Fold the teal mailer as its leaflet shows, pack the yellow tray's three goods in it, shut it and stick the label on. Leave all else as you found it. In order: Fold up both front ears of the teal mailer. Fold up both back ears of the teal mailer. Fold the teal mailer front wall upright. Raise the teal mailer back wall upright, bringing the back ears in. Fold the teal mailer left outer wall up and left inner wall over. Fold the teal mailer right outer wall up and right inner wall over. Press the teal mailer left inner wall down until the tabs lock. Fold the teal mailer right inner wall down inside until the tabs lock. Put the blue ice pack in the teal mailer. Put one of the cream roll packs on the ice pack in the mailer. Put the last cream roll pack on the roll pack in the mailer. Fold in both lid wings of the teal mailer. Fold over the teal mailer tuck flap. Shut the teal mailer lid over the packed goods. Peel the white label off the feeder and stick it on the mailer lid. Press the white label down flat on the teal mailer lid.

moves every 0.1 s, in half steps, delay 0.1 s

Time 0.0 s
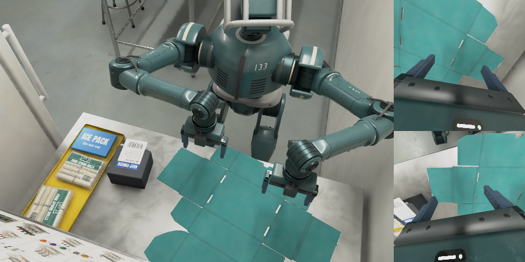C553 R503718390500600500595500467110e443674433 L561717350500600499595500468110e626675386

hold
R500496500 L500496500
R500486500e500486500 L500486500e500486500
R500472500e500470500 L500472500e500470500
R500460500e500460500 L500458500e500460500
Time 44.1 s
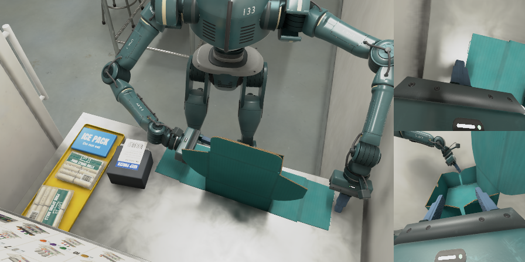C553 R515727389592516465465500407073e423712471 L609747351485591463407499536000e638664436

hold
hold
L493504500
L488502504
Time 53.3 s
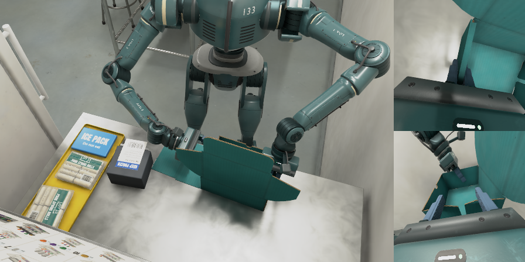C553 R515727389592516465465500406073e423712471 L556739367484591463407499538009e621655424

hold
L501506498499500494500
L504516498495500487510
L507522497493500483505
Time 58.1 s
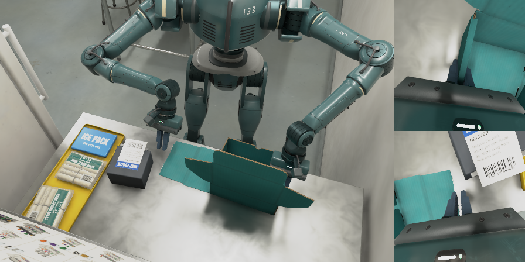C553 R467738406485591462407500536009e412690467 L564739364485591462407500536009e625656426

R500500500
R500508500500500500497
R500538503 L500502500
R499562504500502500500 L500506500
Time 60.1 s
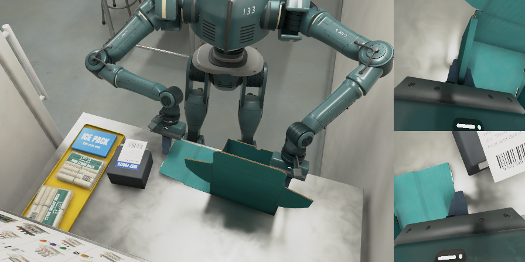C553 R470742406487591461407503537000e413694467 L564740364485591462407500536009e625657426

R526436491490500473500e483478510
R534442487490498473500e487480505
R538452485490498476500
R543468484490500473500
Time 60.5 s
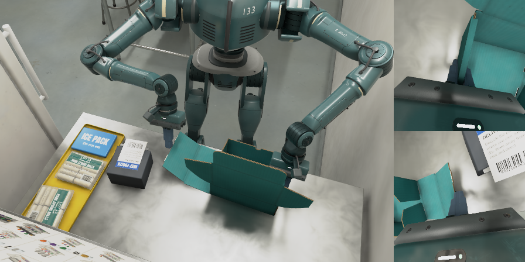C553 R476730404504589455409522536000e411690468 L564740364486591462407500536009e625657426

R544488482488500472500
R544498482489498470500
R540500485490498473500
R531514488491500479500
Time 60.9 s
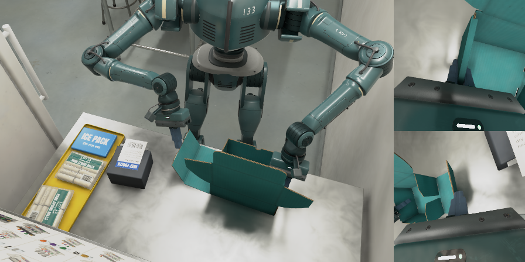C553 R485729400521583448416543533000e411693470 L564740364486591462407500536009e625657426

R524528490493500483500
R515522493
hold
hold
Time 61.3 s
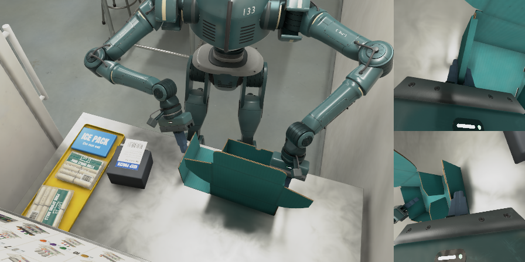C553 R488732399528579445419550532000e412697471 L564740364486591462407500536009e625657426

R500502500
R500506500
R501524498502500501500
R504536498502500504500
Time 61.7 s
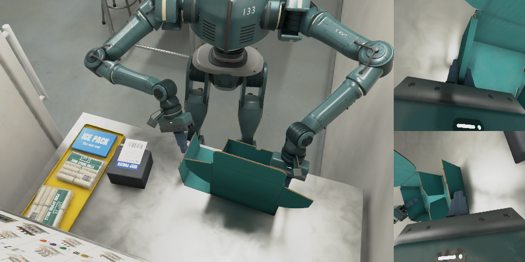C553 R488735399527579446419549532000e412698472 L564740364486591462407500536009e625657426

R508518496503500507500
R513488495505500511516
R517474493503500510500
R520476492501500506535
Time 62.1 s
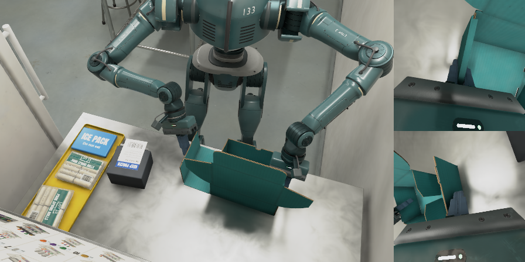C553 R490734398522582448416543533008e416698467 L564740364486591462407500536009e625657426

R521480491500500500500
R525484489497500493535
R531486488495500487500
R536490484492500480533e507510500
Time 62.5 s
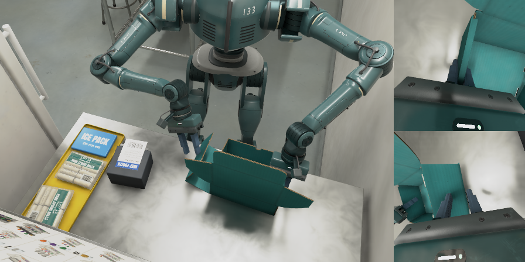C553 R496731396525580446418547532044e419699464 L564740364485591462407500536009e625657426

R546496481490500473500e509518504
R555498478488500469530e514528505 L497502500500500503500
R559498476487500466500
R558498477489500470511
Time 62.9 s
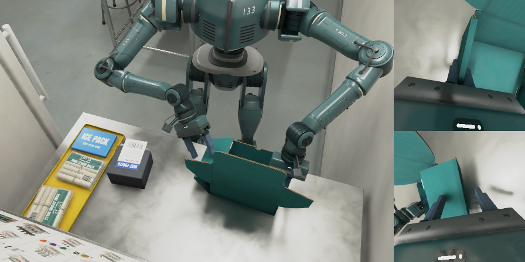C553 R507730391542568440431567527080e422704464 L564740364485591462407500536009e625657426

R555500478491500481500
R554502479497500493492
R544504482504500508500
R531508488508500520495
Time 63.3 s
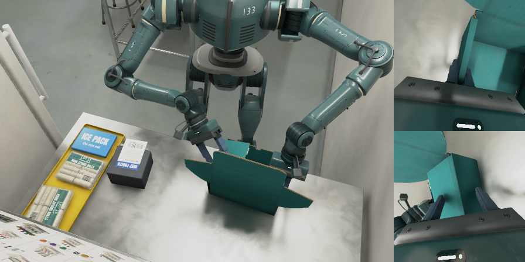C553 R518730387546564438436572526074e431708460 L564740364485591462407500536009e625657426

R515510489511498530500
R505512489513498534496
R500512490514500535500e538464453
R500514490514500535497e541464456
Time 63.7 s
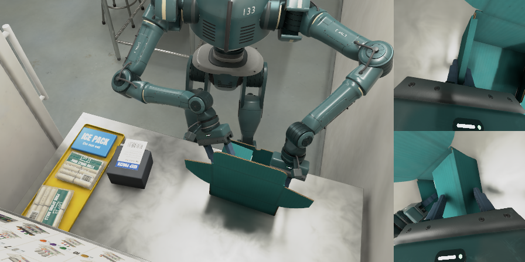C553 R520732385530578445421552531065e439703450 L564740364486591462406500535009e625657426

R497518490514500535500e542468461
R495518489514500535495
R491520491513500534500
R490520493513500534492
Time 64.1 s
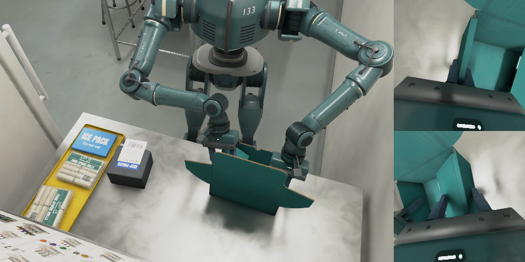C553 R519735383508588453410527535058e449696442 L564740364486591462406500535009e625657426

R490522497513502536500
R493524500513502534492
R493524503512500528500
R490518503509500521492
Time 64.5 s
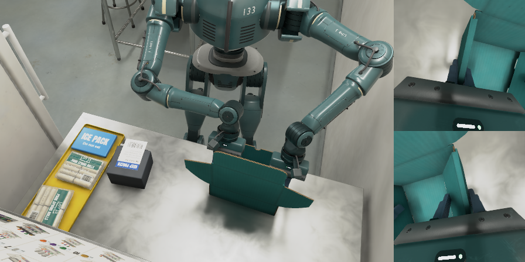C553 R518740383486591462407501537043e459692438 L564740364486591462406500535009e625657426

R490514503505500513500
R493510503503500507490
R492506501500500503500
R496502502498500499490
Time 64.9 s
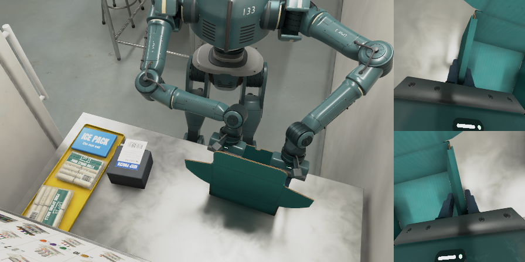C553 R515741384480591465407493536026e460692438 L564740364486591462406500535009e625657426

R493498503496500495490
R494496501497500490490
R496496499497502490492
R497498500496502492495
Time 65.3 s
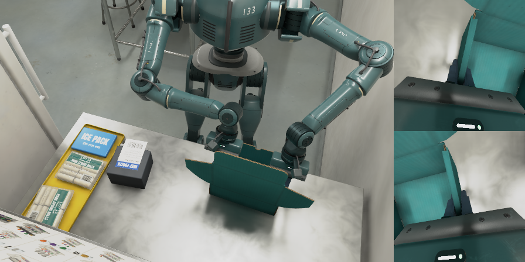C553 R514741384485591462407500536009e456693439 L564740364485591462407499536009e625657426

R500496500497500493495
R501494498
hold
hold
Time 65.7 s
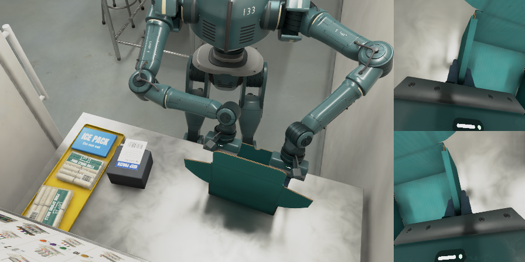C553 R514741384485591462407500536009e455693439 L563740364485591462407499536009e625657426

L503504500
hold
hold
R497506500500500503500
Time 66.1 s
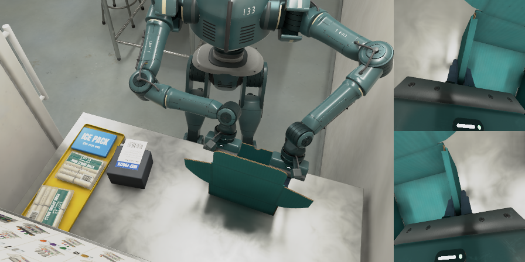C553 R514741384485591462407499536009e455693439 L563740364485591462407499535009e625657426

R493514503505500513510
R492522504507502517505
R493522503506502516500
R494520501
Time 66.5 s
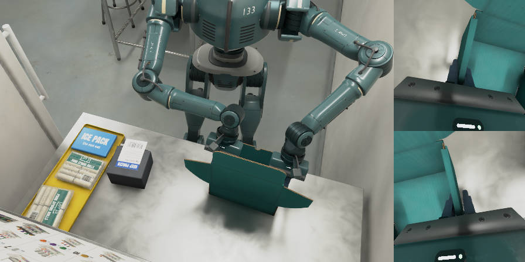C553 R513742385478591466407491536015e459692438 L563740364485591462407500536009e625657426

R492526501
R493526503501502506500
R493524503501502506508
hold
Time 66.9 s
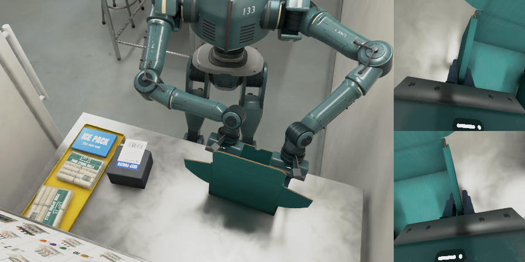C553 R513743385477591466407490536015e460692438 L563740364486591462407500536009e625657426

hold
hold
R494520498
hold
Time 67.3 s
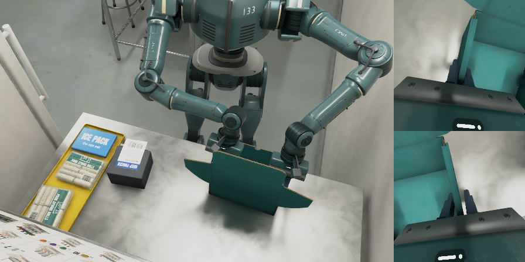C553 R513743385477592468407489536023e460692438 L563740364486591462407500536009e625657426

hold
R494474498 L501502498
R494428498 L501500498
R498396499e493440483
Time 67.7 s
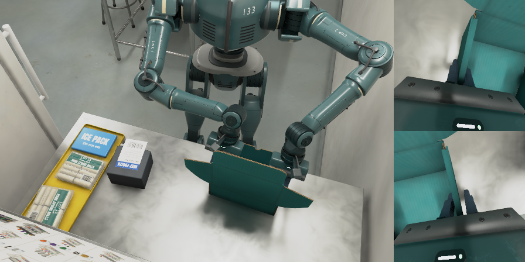C553 R512736385476591467408488536023e459689437 L563740364485591462407499536009e625657426

R497396505498500503540e490426483 L500500500502498501500
R478416514499500502540e470428491 L496500502500492500500
R454442526499500502540e442436503 L494502505498484499500
R438470535500500500540e430446512 L482498512500478500500
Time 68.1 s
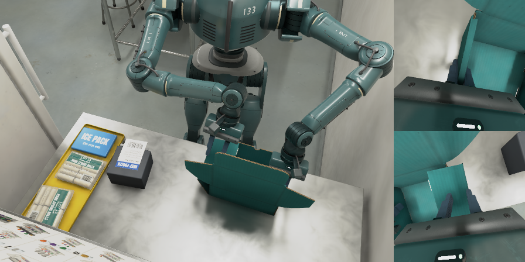C553 R508718388475590466408488536042e452674435 L563740364487591461405499530009e624657425

R432488537502500501540e427454519 L476498513500474500500
R428496539502500501540e424470527 L476500513500474500500
R428500539500498500540 L475500514500472500500
R426500535503488500540 L471498516500472500500e467496484
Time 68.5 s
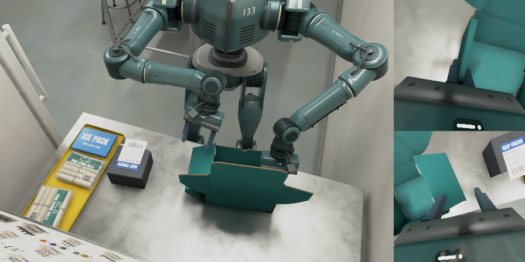C553 R492716396475590465407488536078e435667441 L558740367495591460400499510009e619657423

R425502530506478499532 L471498516500472500500e463492483
R424502527506470499500 L471500516500472500500
R424502524504466501500 L472502515502474501500
R424500520504464501500 L474500513502478501500
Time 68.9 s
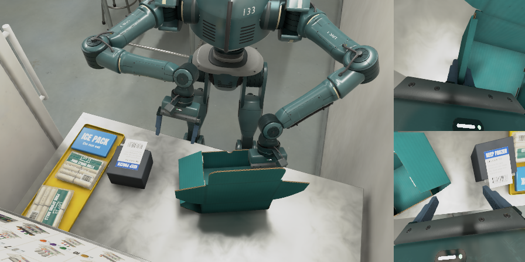C553 R475716403483592464402487515110e417667454 L551740371504591460401499489009e611656419

R424502517506464499500e429512582 L477500511500482500530
R422502516506464499500e438506584 L485500507500488500500
R422502516506464499500e448502583
R422500513504464501500e456500582
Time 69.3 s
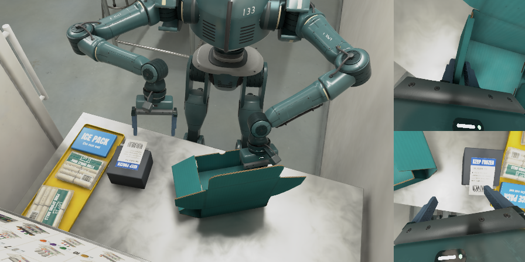C553 R458716406494593465402489487110e403668472 L548740372508592460402499479031e606657418

R422500513504464501500e464496578 L503496500
R422502513506464499500e469492574 L502464501
R422502513504464498500 L500426500
R422500513504464498500 L500408500
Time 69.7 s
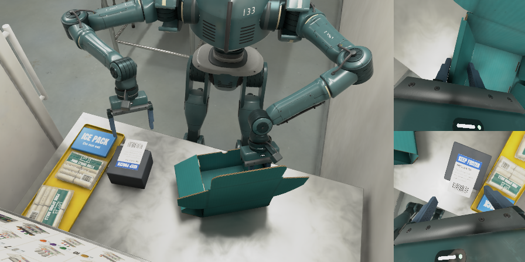C553 R441717409504594468409490461110e396667489 L548732372507592460402499479039e608653419

R422502513504464501500 L502408501e514450515
R421504515504462501500 L508416516
R422506516506462499500 L518428533
R421506518504464501500 L540446543498502499500
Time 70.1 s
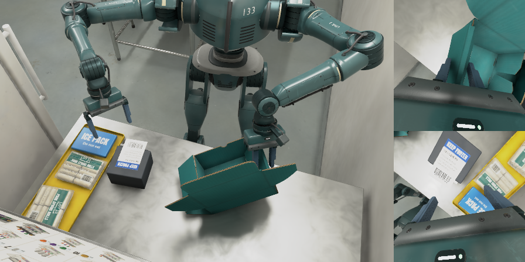C553 R424717413514595474423493437110e394667499 L550713376507592460402499480039e614643423

R423508519504464501500 L564464545
R426516521504464501500 L575478546
R429526523504462501500 L578484546
R444544519504462501500 L578486543e574504558
